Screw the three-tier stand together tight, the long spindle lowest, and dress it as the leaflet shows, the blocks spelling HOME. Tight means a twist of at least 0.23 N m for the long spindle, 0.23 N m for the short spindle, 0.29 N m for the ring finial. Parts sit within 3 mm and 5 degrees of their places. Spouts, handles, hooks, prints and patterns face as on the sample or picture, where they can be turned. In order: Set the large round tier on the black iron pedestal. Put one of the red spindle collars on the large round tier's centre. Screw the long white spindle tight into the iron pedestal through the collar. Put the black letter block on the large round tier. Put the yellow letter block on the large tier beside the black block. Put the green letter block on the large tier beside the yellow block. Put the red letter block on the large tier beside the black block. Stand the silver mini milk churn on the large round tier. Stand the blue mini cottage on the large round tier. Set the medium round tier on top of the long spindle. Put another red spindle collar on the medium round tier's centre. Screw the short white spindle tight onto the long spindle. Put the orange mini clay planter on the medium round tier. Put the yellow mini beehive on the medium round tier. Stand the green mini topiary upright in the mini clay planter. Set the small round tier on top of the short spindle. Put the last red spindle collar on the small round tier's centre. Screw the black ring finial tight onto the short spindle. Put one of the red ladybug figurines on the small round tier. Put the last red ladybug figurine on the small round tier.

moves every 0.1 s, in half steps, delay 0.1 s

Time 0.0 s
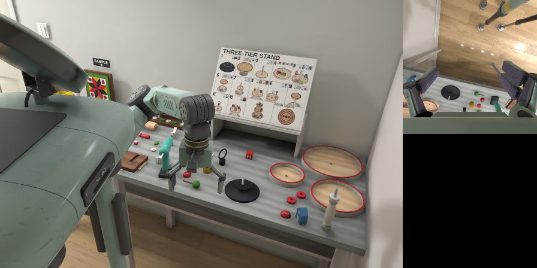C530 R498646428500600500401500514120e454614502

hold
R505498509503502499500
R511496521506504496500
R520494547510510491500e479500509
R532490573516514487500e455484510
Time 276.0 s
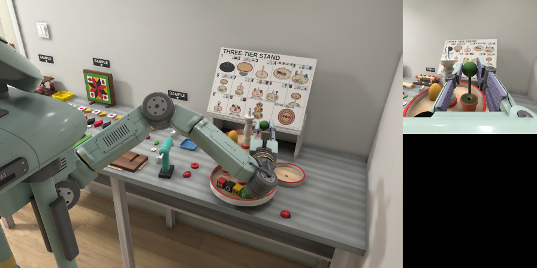C530 R554629489517479596598500483030e470606468

R500512500
R500510500
hold
R500502500498500499500
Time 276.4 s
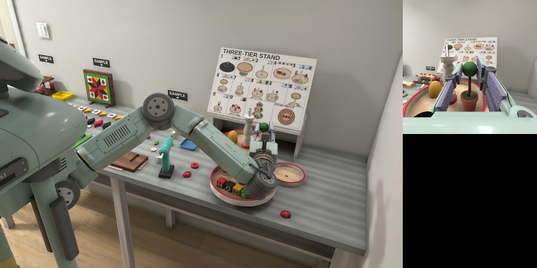C530 R554631489517481597598500483030e470607469

hold
hold
R500500500
R500504500
R500508500
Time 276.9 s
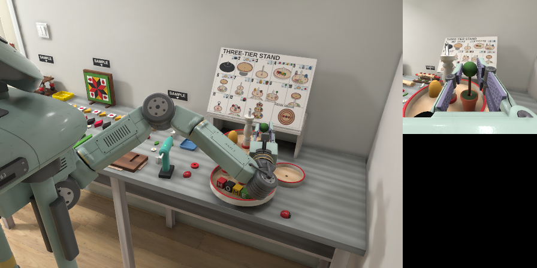C530 R554631489517481597598499483030e470607469

R500512500
R500512500
R500510500
R500510500
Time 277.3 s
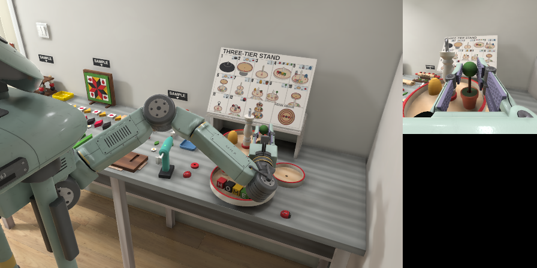C530 R554634489517481597598499483030e471608469

R500510500
R500510500
R500510500
R500512500
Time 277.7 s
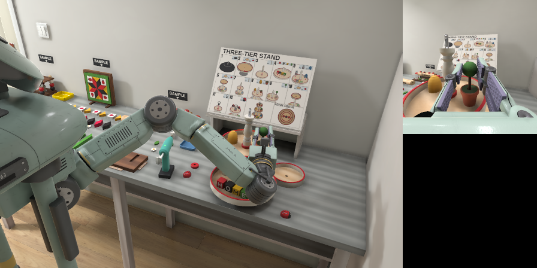C530 R554636489517481597598499483030e471609469

R500512500
R501512498
R501510498
R500510500
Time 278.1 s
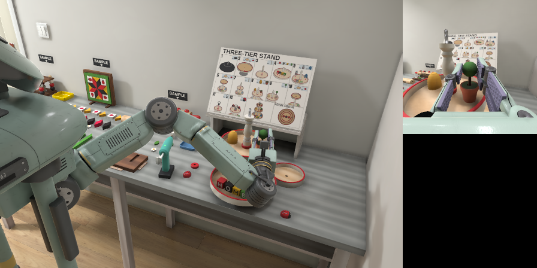C530 R554638489517481597598499483030e472610469

R500510500
R500510500
R500500500
hold
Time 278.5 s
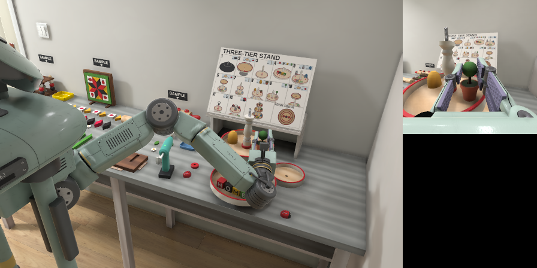C530 R554639489517481597598499483030e472611469

hold
hold
hold
R500500500500500500511
hold
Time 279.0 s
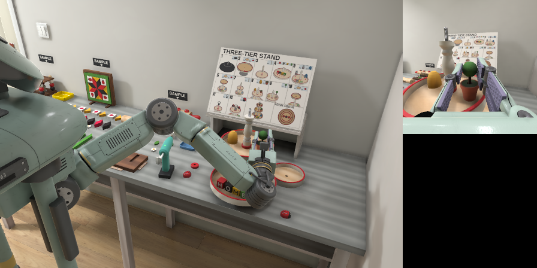C530 R554639489517481597598499483030e472611469

hold
hold
hold
hold
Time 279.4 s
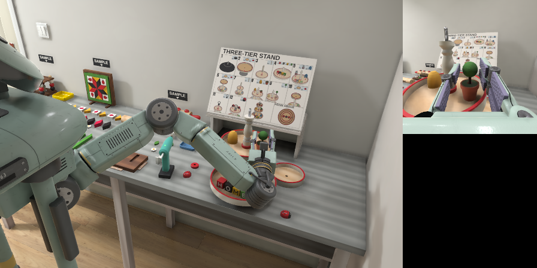C530 R554639489517481597598499483041e472611469

R500504485e505480472
R495506470e507468454
R491506451494502500500e506466451
R486508449487502501500e498472467
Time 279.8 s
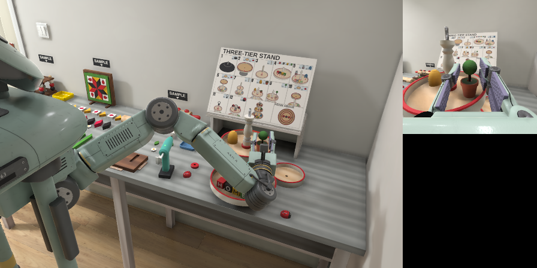C530 R554640486517481597598499482041e473608464

R477506461477502504500e484474496
R468500477468504505490e469478535
R458490503462506504500e453482572
R450484519462506504500e437486589
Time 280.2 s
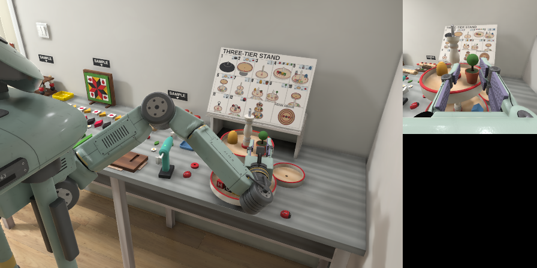C530 R549641478520496598598499480040e470602464

R444478534462508504500e425488593
R442476539462508504500e416490589
R439472545462508504500e406488586
R437476546462508504500e407504584
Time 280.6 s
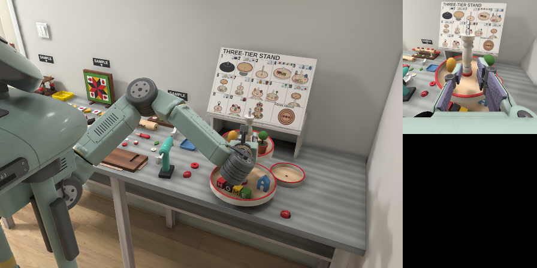C530 R540637482525520595597497476031e456599482

R436476548462508504500e406520586
R436478548462510504500e405526577
R436480548462510504500
R438482544463510503500
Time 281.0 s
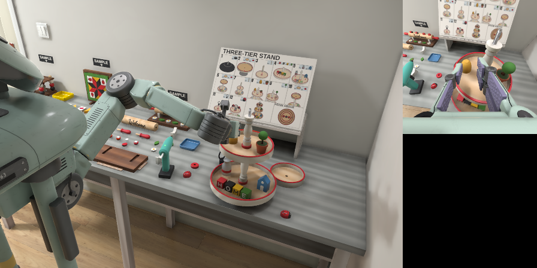C530 R525632493530548582595492470031e436602499

R437482546463510503500
R437484546463510503500
R437486546463512503500e408530533
R436488544463512501500
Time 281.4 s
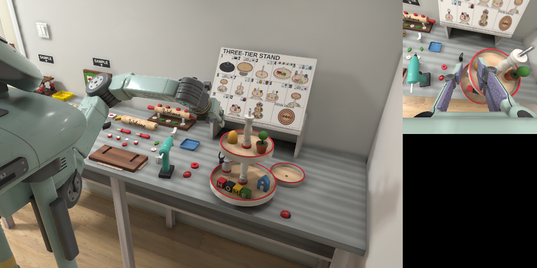C530 R512628502535569564593485466031e416608509

R435488545463512501500
R435492545463512501500
R437494546463512501500
R438496542463512501500e441536509
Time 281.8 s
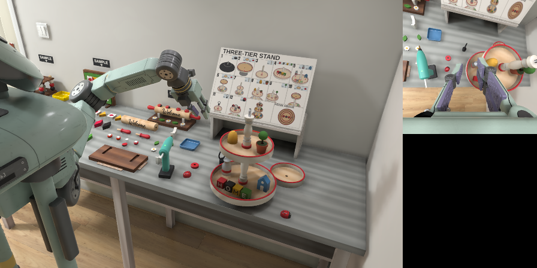C530 R499625511539583540589476462031e400616515

R450500534468510500500e446516500
R462504526475508499500e452506496
R476508517481506499500e467508498
R488508508489504500500e487510501
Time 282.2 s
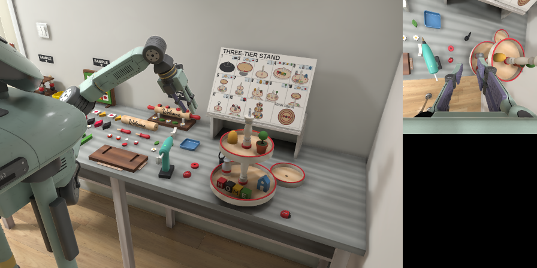C530 R488625519542589517586466462031e388621516

R497506503
hold
hold
hold
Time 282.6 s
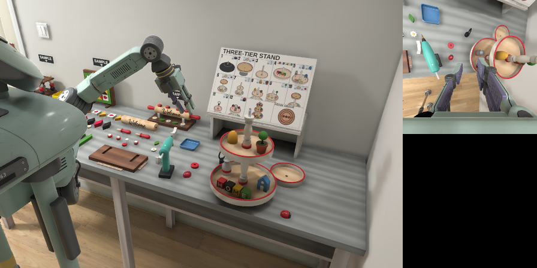C530 R487626520542590511585464462031e386623516

B501499500
B504495500
B508488500
R502502501 B513481500
R502502501 B518475500
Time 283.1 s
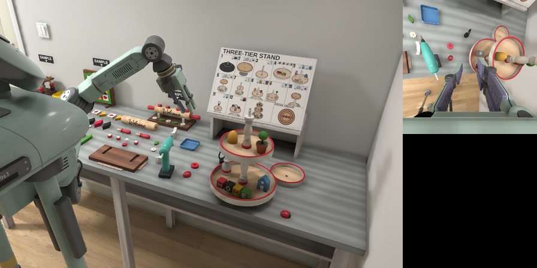C530 R488626520542590512586464462031e389623516

B522470500
B524466500
B527462500
B529460499
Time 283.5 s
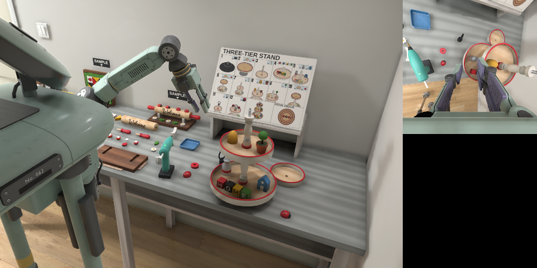C530 R503626523542590512586464462031e403623519

R500500500498500499500 B531457499
R502502501 B532456500
B531456500
B530457500
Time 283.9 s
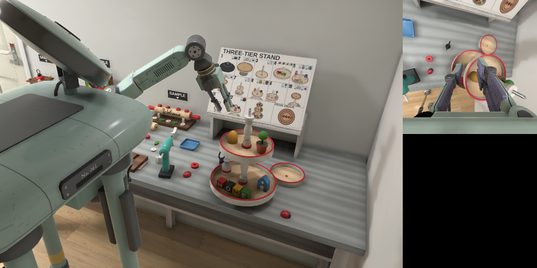C530 R525627527542590511585464462031e424623523

B530459500
B528462500
B525466500
B521470500
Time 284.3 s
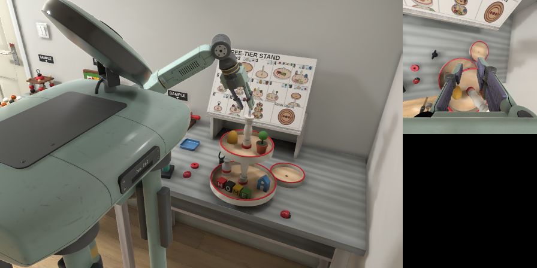C530 R545627531542590511586464462031e445623527

B517475500
B513481500
B509487500
B505494500
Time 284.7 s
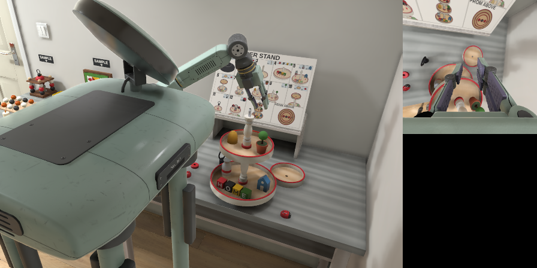C530 R558626533542590511586464463031e458623529

hold
hold
hold
hold
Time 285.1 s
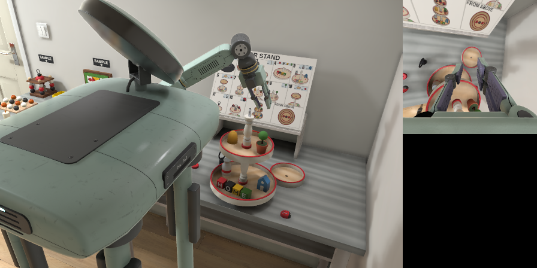C530 R560626534543590511585464463031e460623530

R509508495499500502500
R520520488498502506500
R539540477495502513500
R550554470493502519500
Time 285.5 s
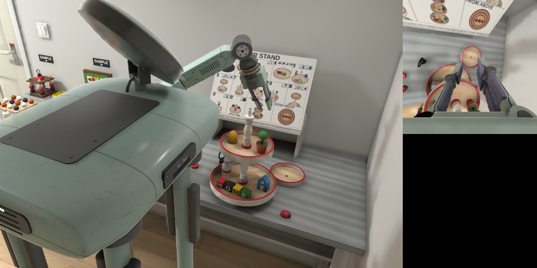C530 R561627533542590511586465463031e461623530

R551560473489504523500
R546562481485506528500
R538558491480504529500e574494497
R531554497478504528500e568488492
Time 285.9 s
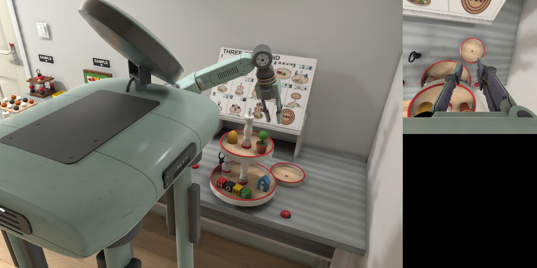C530 R571640527526597502590477462031e475622531

R525548503478504528500e568492490
R521548506478504530500e570494486
R521552506478504528500e568496486
R519558507482504525500e560496485
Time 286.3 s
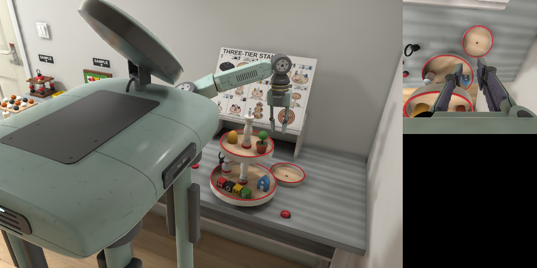C530 R577651527504599486592490462031e490620528

R514574508492504520500e547504490
R507588509503504514500e524518499
R498586506514504501500
R490574503525502491500
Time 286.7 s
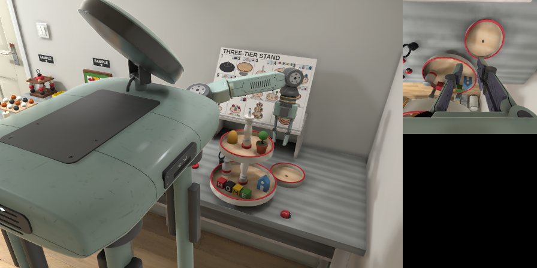C530 R580665529489597479592502460031e499622526

R486562503533502483500
R485558500531502480500e437514518
R487550501526502482500e447522516
R489544500522502487500e460514510
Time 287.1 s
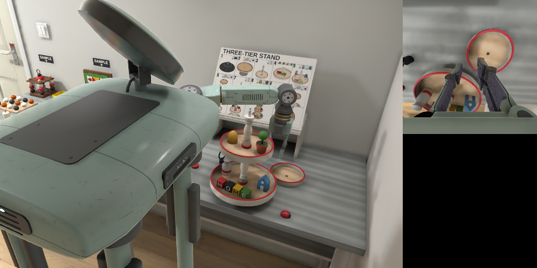C530 R578680529498600498591502459031e489624530

R494532500516500491500
R496522499509500495500
hold
hold
